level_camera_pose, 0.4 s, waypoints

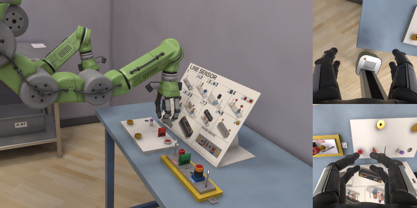R 68 479 1056, 0 100 0, -41 1 91, 24, tips 19 -20 147, 18 20 147, -18 20 147, -18 -20 147. L -261 491 1346, 21 98 -3, 57 -15 -81, 126, tips 18 74 147, 18 -74 147, -18 -74 147, -18 74 147. Base. Camera 598, 2 38 93, 100 -6 0
R517620514500600500459501591024t500500500i500500500m500500500r500500500 L435623586521598497557485419126t500500500i500500500m500500500r500500500 B500500500

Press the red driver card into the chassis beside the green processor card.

R514626523500600500459500591024t500499500 L435623587521598496557485419126
